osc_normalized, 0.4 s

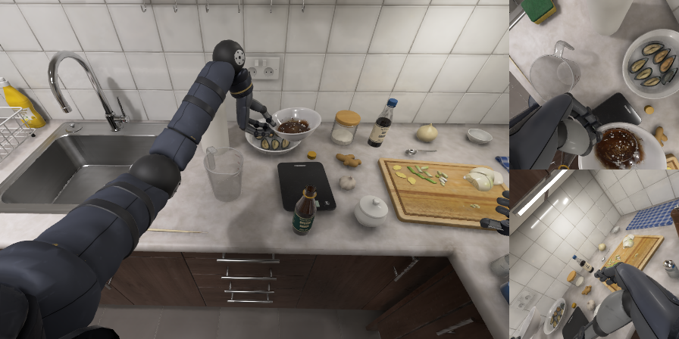R 484 -293 301, 55 80 -23, 79 -59 -17, 96, tips 15 -12 123, 21 106 124, 4 106 125, -13 107 122, -28 104 102. L 692 166 236, 29 -78 -56, 19 -52 83, 0, tips 15 -39 123, 21 -53 126, 4 -52 125, -13 -47 121, -27 -50 110. Base. Head 18 45. Camera 128 25 635, 67 22 -71, 32 -95 0

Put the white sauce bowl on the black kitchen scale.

[-0.007, 0.287, -0.251, 0.000, 0.000, 0.000, -0.82, 0.001, 0.055, 0.012, 0.000, -0.037, 0.010, 0.000, -0.029, 0.003, 0.000, -0.037, 0.000, 0.000, -0.020, 0.012, -0.045, -0.162, -0.257, 0.077, 0.014, 0.294, 1.00, 0.000, 0.000, 0.000, 0.000, 0.000, 0.000, 0.000, 0.000, 0.000, 0.000, 0.000, 0.000, 0.000, 0.000, 0.000, 0.000, 0.000, 0.000, 0.000, 0.000]
